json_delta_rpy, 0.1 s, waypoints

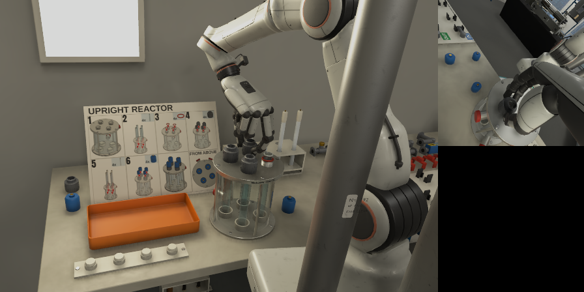R 497 122 223, 0 -1 -100, -78 -63 0, 30, tips 14 41 175, 35 91 178, 8 94 177, -14 61 79, -31 59 72. Base. Camera -405 374 642, 89 -16 -42, -15 -99 7

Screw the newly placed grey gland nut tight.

{"arm": {"position": {"x": -1.2, "y": 1.1, "z": -0.4}, "rotation": {"roll": 0.3, "pitch": 0.1, "yaw": -0.5}, "grip": 0.13, "thumb": {"thumb_x": 0.4, "thumb_y": 1.5, "thumb_z": 0.0}, "index": {"index_x": 0.0, "index_y": -0.5, "index_z": 0.0}, "middle": {"middle_x": 0.0, "middle_y": -0.4, "middle_z": 0.0}, "ring": {"ring_x": -0.5, "ring_y": -0.2, "ring_z": 0.3}, "little": {"little_x": 0.6, "little_y": 0.0, "little_z": 0.0}}, "base": {"forward": 0.5, "left": 0.4, "turn_left": 0.0}}
